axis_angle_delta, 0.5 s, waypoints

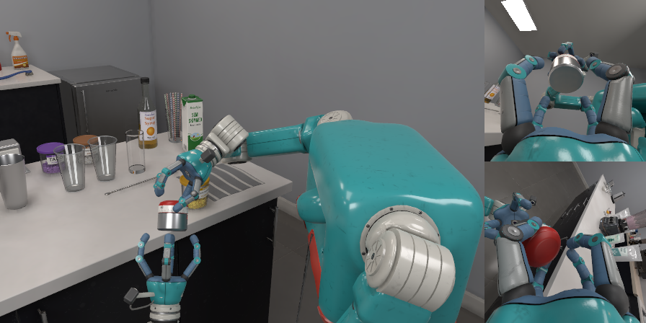R 451 9 229, 61 66 -45, 76 -64 10, 50, tips 0 -51 123, 12 0 116, 0 12 116, -44 0 123. L 427 56 153, 3 -57 82, -13 82 56, 83, tips 0 48 123, 48 0 123, 0 -48 123, -48 0 123. Camera 255 775 647, 3 -92 -39, -100 -5 3

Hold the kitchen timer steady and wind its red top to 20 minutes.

right position: 0.0 0.0 0.0; rotation: 0.67 0.74 -0.07 0.1; gripper: 3.5; thumb: 0.1 2.9 -0.5; index: 0.0 0.0 0.0; middle: 0.0 0.0 0.0; ring: 3.4 -0.8 -1.1
left position: -0.2 -1.9 2.6; rotation: -0.77 0.61 0.17 0.9; gripper: 5.4; thumb: 0.0 -1.6 0.0; index: -1.5 0.0 0.0; middle: 0.0 1.5 0.0; ring: 1.5 0.0 0.0
